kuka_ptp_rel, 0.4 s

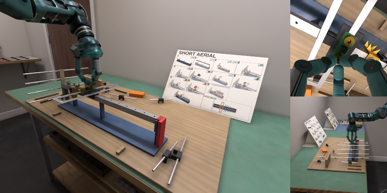R joints -20 44 48 -38 -104 -75, 574 107 150, 0 1 -100, 1 100 1, 6, tips 0 -12 153, 9 5 152, -10 6 153. Torso joints 797. Base. Camera 244 -362 315, 78 50 -38, 56 -83 5

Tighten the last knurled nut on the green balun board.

PTP_REL {A1 1.49, A2 -12.62, A3 23.31, A4 7.97, A5 22.99, A6 -47.66}
GRIP(5.1)
SET_thumb({thumb_x 0.0, thumb_y 1.3, thumb_z -0.2})
